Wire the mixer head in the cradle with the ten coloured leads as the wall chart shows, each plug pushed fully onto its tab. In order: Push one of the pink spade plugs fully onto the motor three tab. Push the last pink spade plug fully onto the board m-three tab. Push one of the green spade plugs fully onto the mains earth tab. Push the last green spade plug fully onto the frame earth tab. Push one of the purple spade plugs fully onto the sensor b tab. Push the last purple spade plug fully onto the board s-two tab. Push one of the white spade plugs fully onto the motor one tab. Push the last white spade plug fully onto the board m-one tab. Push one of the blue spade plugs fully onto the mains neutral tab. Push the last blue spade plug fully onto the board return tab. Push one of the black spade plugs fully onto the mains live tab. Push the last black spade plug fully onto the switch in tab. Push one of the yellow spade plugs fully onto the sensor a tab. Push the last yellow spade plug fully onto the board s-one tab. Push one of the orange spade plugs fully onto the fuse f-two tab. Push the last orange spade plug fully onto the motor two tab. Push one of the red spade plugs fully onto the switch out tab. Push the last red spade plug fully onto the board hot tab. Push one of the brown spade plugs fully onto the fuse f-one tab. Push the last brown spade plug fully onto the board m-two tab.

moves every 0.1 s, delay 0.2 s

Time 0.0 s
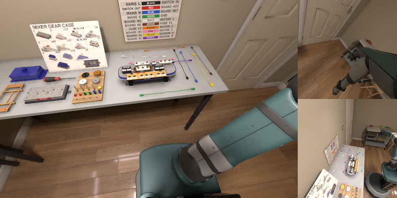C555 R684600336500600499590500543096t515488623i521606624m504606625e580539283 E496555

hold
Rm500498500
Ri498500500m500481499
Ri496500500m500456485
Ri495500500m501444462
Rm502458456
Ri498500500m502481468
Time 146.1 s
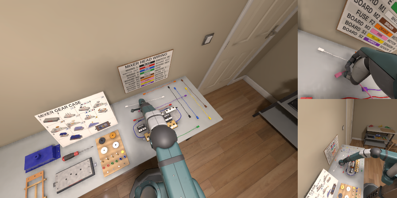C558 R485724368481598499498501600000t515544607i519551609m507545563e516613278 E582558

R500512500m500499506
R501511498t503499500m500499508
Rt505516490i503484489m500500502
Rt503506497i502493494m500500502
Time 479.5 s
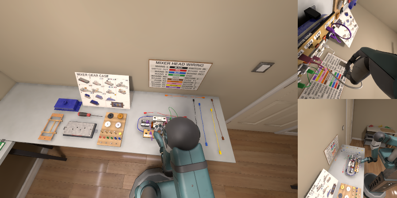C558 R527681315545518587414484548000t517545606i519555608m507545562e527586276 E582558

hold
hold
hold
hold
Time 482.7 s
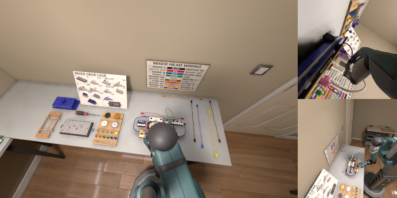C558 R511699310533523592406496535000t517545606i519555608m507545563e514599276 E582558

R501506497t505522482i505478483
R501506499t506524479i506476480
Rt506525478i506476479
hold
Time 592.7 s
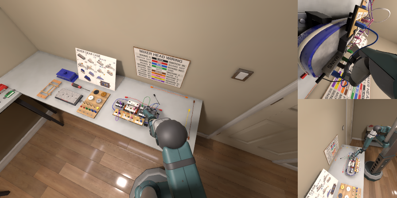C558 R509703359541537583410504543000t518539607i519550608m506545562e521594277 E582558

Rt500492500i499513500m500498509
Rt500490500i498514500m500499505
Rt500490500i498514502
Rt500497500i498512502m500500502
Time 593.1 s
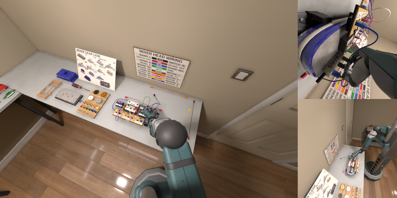C558 R509703359541537583410504543000t518537606i519554606m506544568e520595277 E582558

Ri498510502m500499503
R499497499i498509502m500499503
R498492496i499506502m500500502
R497485493500499500500i499502502
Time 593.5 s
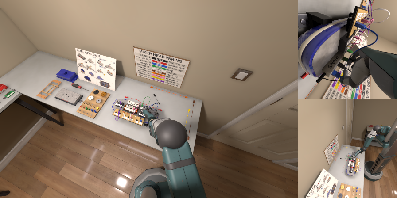C558 R509703359541537583410504543010t518530606i518565607m506543572e520595277 E582558

R498476494i500496501
R499467496497501503500i501494500
R499461496492504510500i501494499
R498461495488507516500
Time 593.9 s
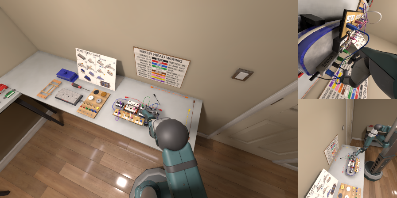C558 R508697356540537584409504542011t518530606i517569609m506543574e520588275 E582558

R499467496486510520500
R500474499485512522500
R500481501485514522500
R501485502486514521500
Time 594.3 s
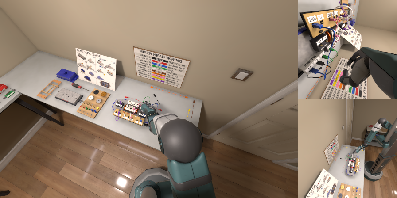C558 R507682354538558572414492551009t518530606i518564608m506543574e522571268 E582558

R501487502487514520500
R501488502489514518500
R501490501490513516500
R501492501491512514500
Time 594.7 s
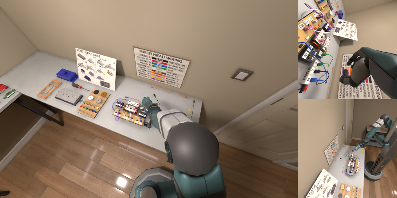C558 R507676354529581551431481570008t518530606i518564608m506543574e525562262 E582558

R501493501492510511500
R501494501494509510500
R501495501495508508500
R501496500496506506500
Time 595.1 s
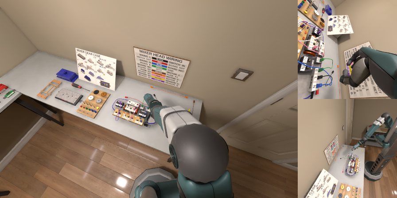C558 R507673354518592535449479584008t518530606i518564608m506543574e526559260 E582558

R500496500497505505500
R500497500498503503500
hold
hold
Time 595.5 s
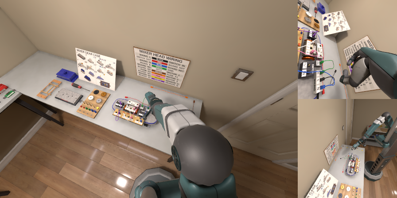C558 R507671354511595527460479589008t518530606i518564608m506543574e527558259 E582558

hold
B500500493
B500500481
R501500500 B500500465
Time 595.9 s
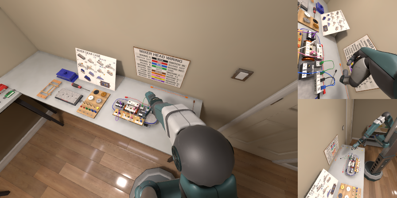C558 R507671354511596526461480590008t518530606i518564608m506543574e527558259 E582558

R502500500 B500500451
R502500500 B500500440
B500500432
B500500428
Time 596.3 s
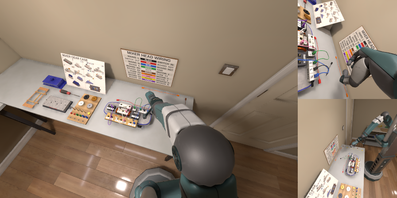C558 R507671354511596526461480590008t518530606i518564608m506543574e527558259 E582558

B500500426
B500500428
B500500433
B500500441
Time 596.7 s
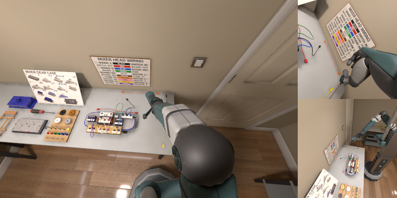C558 R507671354511596526461480590008t518530606i518564608m506543574e525558259 E582558

B500500451
B500500464
B500500480
R499500500 B499500493
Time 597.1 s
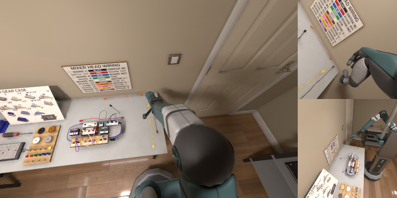C558 R507671354511596526461480590008t518530606i518564608m506543574e526558259 E582558

R498500500 B494500499
B486500498
R499499499 B478500495
B470500493
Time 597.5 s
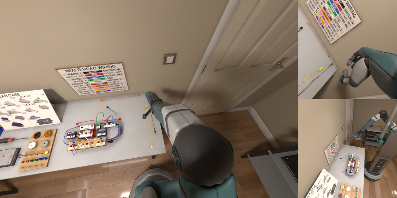C558 R506671354511596526461480590008t518530606i518564608m506543574e526558259 E582558

B462500491
B455500489
B449501487
B444501486
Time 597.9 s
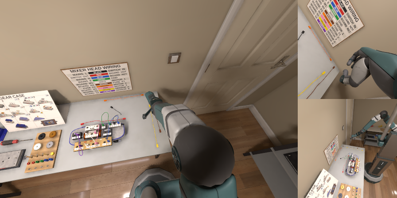C558 R507671354511596526461480590008t518530606i518564608m506543574e528558260 E582558

R500500500 B439501486
B434501486
B431501485
B429501484
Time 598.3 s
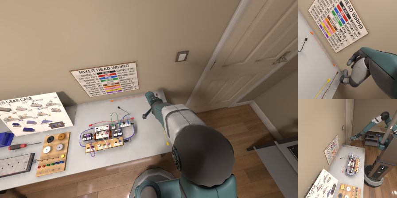C558 R507671354511596526461480590008t518530606i518564608m506543574e530558260 E582558

B429501484
B428501483
B428501483
B430501484
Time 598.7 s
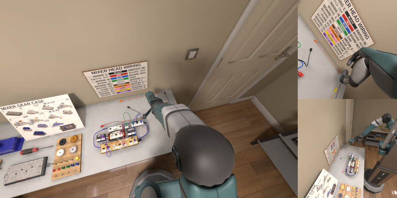C558 R507671354511596526461480590008t518530606i518564608m506543574e530558260 E582558

B433501485
B437501485
B442501486
B446501488
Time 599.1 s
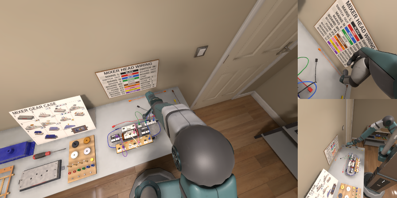C558 R507671354511596526461480590008t518530606i518564608m506543574e530558260 E582558

B452501490
B458500492
B466500493
B474500493
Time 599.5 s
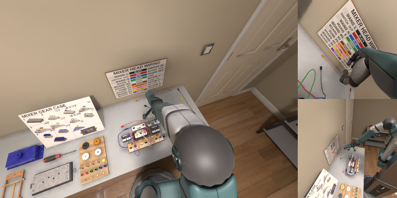C558 R507671354511596526461480590008t518530606i518564608m506543574e529558260 E582558

B482500495
B490500498
hold
hold
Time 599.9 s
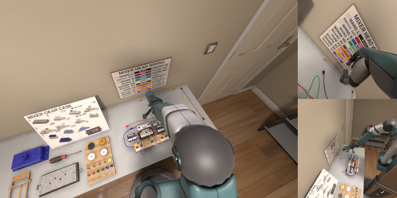C558 R507671354511596526461480590008t518530606i518564608m506543574e528558259 E582558

hold
hold
hold
R501508504499503503500t500503500i501496500
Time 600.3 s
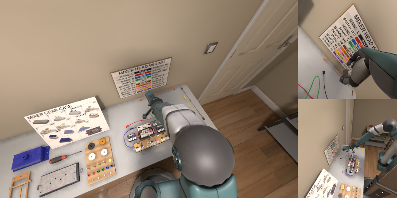C558 R507671354511596526461480590008t518530606i518564608m506543574e527558259 E582558

R503518508497507506500
R505529514495511510500
R506536518495514512500t500503500
R507543520494516514500t500503498i500495497m500500499
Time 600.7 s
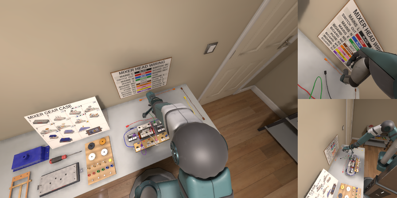C558 R507676356507597523468480593005t518532607i519560608m506543574e527561262 E582558

R508546521494518516500t500502500i499500500m499500500
R508547521494519516500t501504497i501495497m500500499
R508547521494519515500t500499501i500502501m500500501
R508542519495517514500
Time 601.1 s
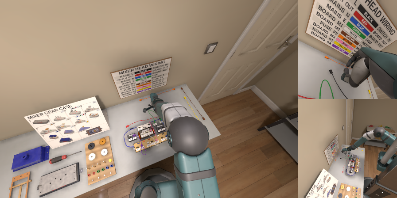C558 R510694364490599514496486599000t518535606i518558607m506543574e528577272 E582558

R507537516496515512500i499503502
R506530513497512509500
R505524511498510508500
R504518508499508506500
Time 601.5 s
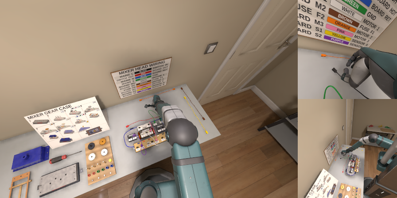C558 R512712372474596510522496598002t518535606i518559608m506543574e529596279 E582558

R503512505499505504500
R502506503
hold
hold
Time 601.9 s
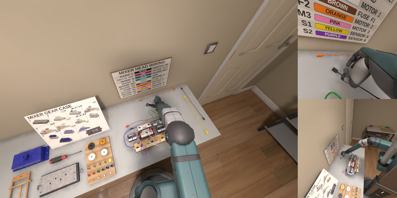C558 R513719375468594511532500595002t518534607i518559608m506543574e530606280 E582558

hold
R497506501500498499500
R494513503499496497500
R492520504499495496500
R492523504499494496500
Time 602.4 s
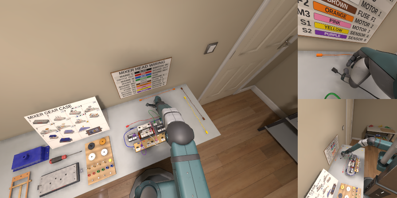C558 R512720376468594510531500595002t518534607i518559608m506543574e530608280 E582558

R494523503499496497500
R497519502500498498500
R499515501500499499500
R499511500
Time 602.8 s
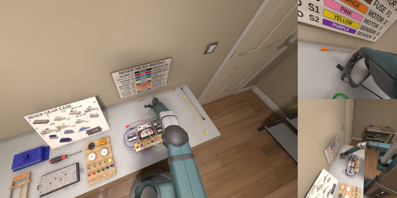C558 R509730377473596506523501597002t518534607i518559608m506543574e529623280 E582558

hold
R500501500
hold
hold
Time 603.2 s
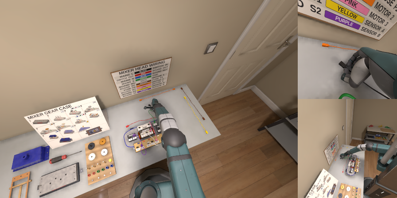C558 R509734377473596506522500597002t518534606i518559608m506543574e529626280 E582558

hold
R499501500t500506500i501495500
hold
Ri501495500
R500501500500500500500t500502500i499500500
Rt499502500i499502500
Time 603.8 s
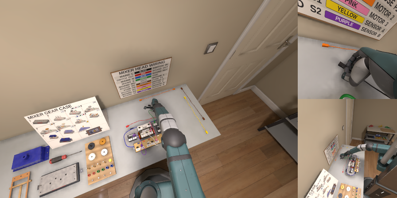C558 R509734378473596506522500597000t518539606i519555608m506543574e529626279 E582558

Rt500502500
Rt500503500
Rt500503500
Rt500504500
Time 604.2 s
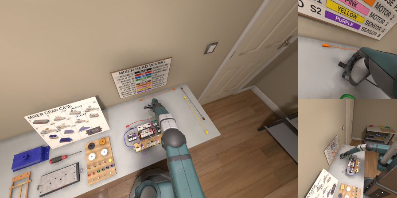C558 R509734378473596506522500597000t518541606i519556608m506543575e529627280 E582558

hold
Rt500503500
Rt500504500
Rt501509494i502490495m500500498
